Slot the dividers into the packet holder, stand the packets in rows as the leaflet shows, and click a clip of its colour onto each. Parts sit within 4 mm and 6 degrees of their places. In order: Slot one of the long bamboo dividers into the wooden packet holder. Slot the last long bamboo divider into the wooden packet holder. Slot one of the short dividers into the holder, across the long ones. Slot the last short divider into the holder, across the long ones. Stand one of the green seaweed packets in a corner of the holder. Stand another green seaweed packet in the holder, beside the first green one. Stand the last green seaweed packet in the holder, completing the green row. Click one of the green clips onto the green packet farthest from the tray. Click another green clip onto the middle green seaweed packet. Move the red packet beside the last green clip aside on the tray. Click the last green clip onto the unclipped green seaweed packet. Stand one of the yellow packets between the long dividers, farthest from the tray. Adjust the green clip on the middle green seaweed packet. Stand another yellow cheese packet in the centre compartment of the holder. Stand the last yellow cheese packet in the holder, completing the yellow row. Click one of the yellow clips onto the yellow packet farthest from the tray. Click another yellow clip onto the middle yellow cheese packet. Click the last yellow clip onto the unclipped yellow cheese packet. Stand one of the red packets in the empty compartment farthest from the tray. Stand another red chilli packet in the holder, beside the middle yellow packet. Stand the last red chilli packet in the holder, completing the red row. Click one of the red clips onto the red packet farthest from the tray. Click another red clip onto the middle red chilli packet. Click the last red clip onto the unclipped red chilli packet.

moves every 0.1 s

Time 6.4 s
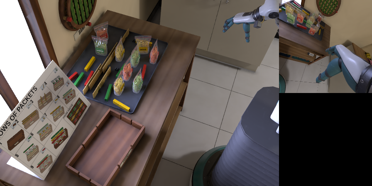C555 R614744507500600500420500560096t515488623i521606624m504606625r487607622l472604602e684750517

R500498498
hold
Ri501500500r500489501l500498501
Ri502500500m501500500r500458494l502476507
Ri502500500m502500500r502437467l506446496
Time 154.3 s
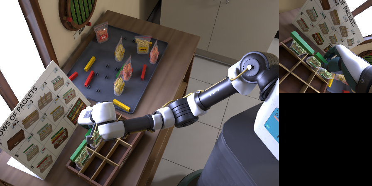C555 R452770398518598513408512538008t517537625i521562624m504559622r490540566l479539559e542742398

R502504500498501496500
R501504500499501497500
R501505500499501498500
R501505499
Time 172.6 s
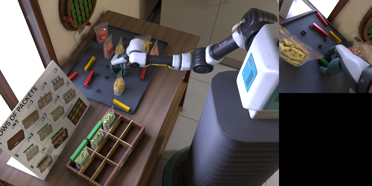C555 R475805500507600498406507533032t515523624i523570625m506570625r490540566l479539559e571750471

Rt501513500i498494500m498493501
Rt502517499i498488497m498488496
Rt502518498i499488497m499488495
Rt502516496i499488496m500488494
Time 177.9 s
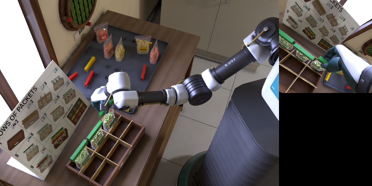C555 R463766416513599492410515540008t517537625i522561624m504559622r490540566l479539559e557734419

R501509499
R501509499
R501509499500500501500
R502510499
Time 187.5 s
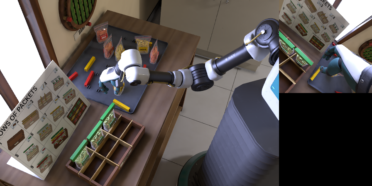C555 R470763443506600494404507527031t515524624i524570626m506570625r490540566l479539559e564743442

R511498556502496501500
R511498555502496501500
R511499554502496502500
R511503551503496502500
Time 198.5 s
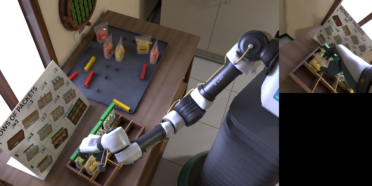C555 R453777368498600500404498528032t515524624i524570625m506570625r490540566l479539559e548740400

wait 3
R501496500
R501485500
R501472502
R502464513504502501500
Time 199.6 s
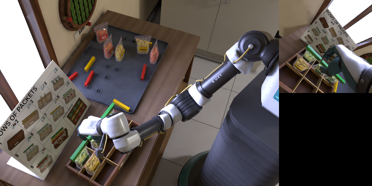C555 R453761381496599511406493534032t515523624i524570625m506571625r490540566l479539559e545739406

R503491547512506500500
R502505530508504500500
R502517513504502500500
R502516502
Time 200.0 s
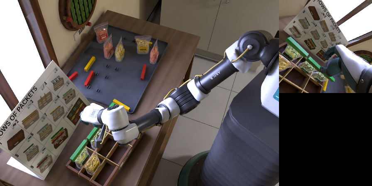C555 R453760397498597525409488539032t515523624i524570625m506571625r490540566l479539559e545741412

hold
hold
hold
R501505500t500504500i500495500m500496500
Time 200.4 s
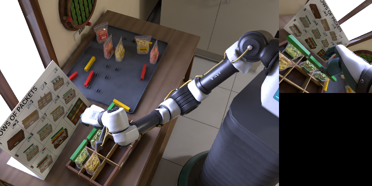C555 R454763397498597526409487539032t515523624i524570625m506571625r490540566l479539559e546741412

R501512500500501501500
R502516500t500504500m500496500
R502516500t500506499i500497499m500497499
R502515500500500500500t500501500i500499500m500498500
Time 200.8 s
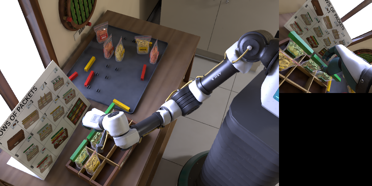C555 R454770398497597526409487540020t515530624i524565625m506566625r490540566l479539559e547742412

R502514500t500505499i499497500m500497500l500500499
R501507500t500498501i500502501m500501501l501500500
Ri500501500m500501500
R501498500l500500501
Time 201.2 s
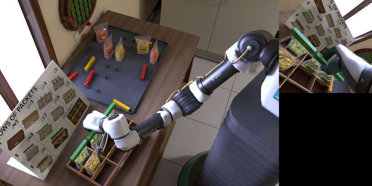C555 R454774398498597526409487540021t515529624i523565625m506565625r490540566l479539559e548743412

hold
hold
Rt502518497i498492499m498490498
Rt502519497i498488496m498488495
Rt502517497i498488496m499488495
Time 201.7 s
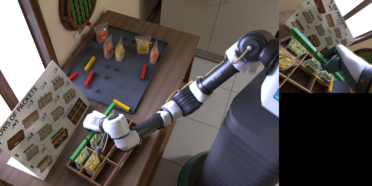C555 R453774398498597526409487540009t516536625i522561624m504560623r490540566l478539560e548743412

Rt503522493i498487495m500488493
Rt503525491
Rm501489494
hold
hold
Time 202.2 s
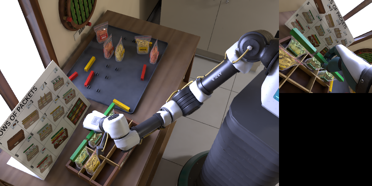C555 R454774397498597526409487540008t517536625i521561624m503558622r490540566l478539560e548743412

Ri500487495
hold
hold
R501494500
R501490500
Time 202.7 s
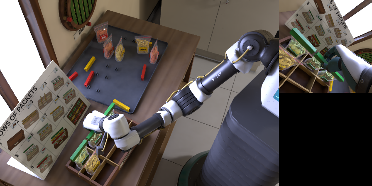C555 R454773398498597526409487540008t517536625i522560624m504558622r490540566l478539560e548743412

R501490500
hold
hold
hold
R500498500499500499500
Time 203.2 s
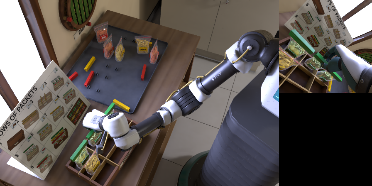C555 R454771398498597526409487540008t517536625i522560624m504558622r490540566l478539560e547743412

R499498500497499497500
R499498500496499496500
R499499501497499496500
R499499501497499496500
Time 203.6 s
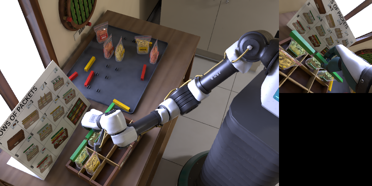C555 R453772397502598522408493539008t517536625i522560624m504558622r490540566l478539560e545741413

R499500501497499496500
R500502500
R501505500499500499500
hold
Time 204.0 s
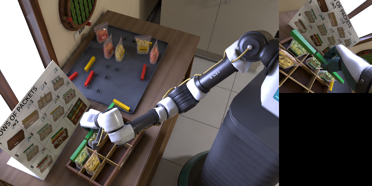C555 R452773398506598519408498539008t517536625i522560624m504557622r490540566l478539560e544740414

R502500500
hold
hold
R501496500499499499500
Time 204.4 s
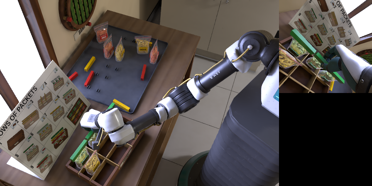C555 R452774398506598519408498539008t517536625i522560624m504557622r490540566l478539560e544740414

R501493500498499498500
R501492500497499498500
R502494500497499498500
R502500501498499498500
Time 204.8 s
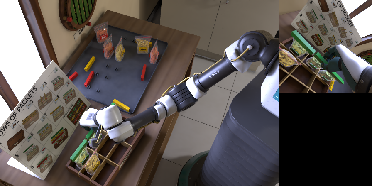C555 R452772398509598515407503537008t517536625i522560624m504557622r490540566l478539560e543740415

R501504501
R501503500
hold
hold
hold
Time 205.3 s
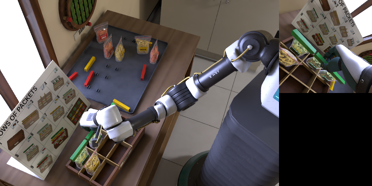C555 R452774398510598515407504537008t517536625i522560624m504557622r490540566l478539560e543739415

R502495500
R502492500
R501492500
hold
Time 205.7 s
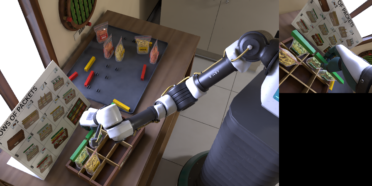C555 R452772398510598515407504537008t517536625i522560624m504557622r490540566l478539560e543739415

hold
hold
R501498500499500499500
R501499501498500497500
R501501501498500497500
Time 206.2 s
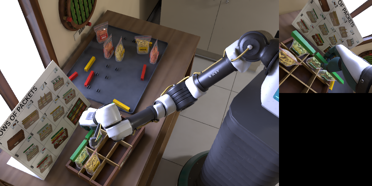C555 R452772398511598513407506537008t517536625i522560624m504557622r490540566l478539560e542739415

R502504500
hold
hold
R501498500
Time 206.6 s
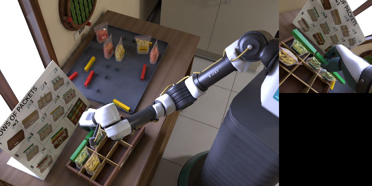C555 R452774398513598513407508537008t517536625i522560624m504557622r490540566l478539560e542739415

hold
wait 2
Rt501513496i499494498m500495498
Rt501500500i500499500m500499500
Rt500498500i500502500m500502500
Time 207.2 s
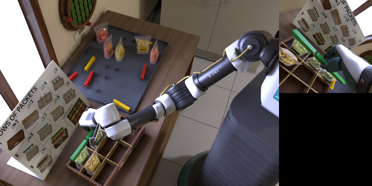C555 R452774398513598513407507537010t518534626i522561624m504558622r490540566l478539560e542738415

Rt500496500i500504500m500504500
Rt499488499i500511500m500512501
Rt498488499i501512501m501512503
Rt498493499i501507501m502507502
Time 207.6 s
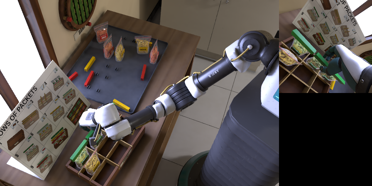C555 R452774398513598513407507537033t516523625i522572625m504569624r490540566l478539560e542738415

Ri501499501m502501502
Rt499501500
Ri501497500
Rt500501500m501500500
hold
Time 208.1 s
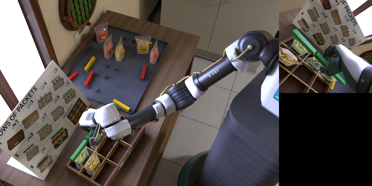C555 R452774398513598513407507537031t515523625i524569625m506569625r490540566l478539560e542738415

R502491500
R502480500
R501470500
R501468500
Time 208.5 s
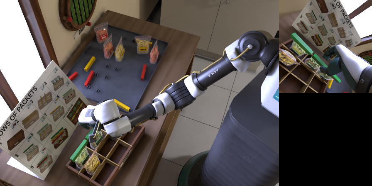C555 R452766398513598513407507537030t515524625i524569625m507569625r490540566l478539560e541737416

R501475500
R501486500
hold
hold
hold
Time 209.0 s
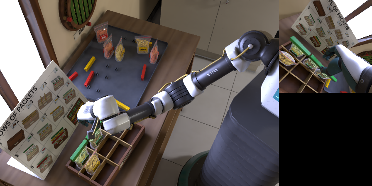C555 R452762398513598513407507537030t515524625i524569625m507569625r490540566l478539560e539736415

R502498500 B499499497
B497498486
B493496470
B490493454
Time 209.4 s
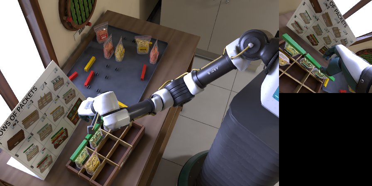C555 R453762403513598513408507539030t515524625i524569625m507569625r490540566l478539560e540736421

B487491442
B484490431
B483489426
B483489425
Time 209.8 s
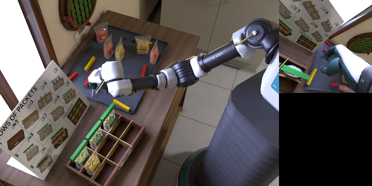C555 R460762447515598509418507557030t515524625i524569625m507569625r490540566l478539560e549736444

B484490429
B485490434
B488492445
B491494459
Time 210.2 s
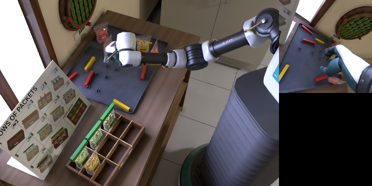C555 R475762484517598506430507571030t515524625i524569625m507569625r490540566l478539560e562736465

B494496474
hold
hold
hold
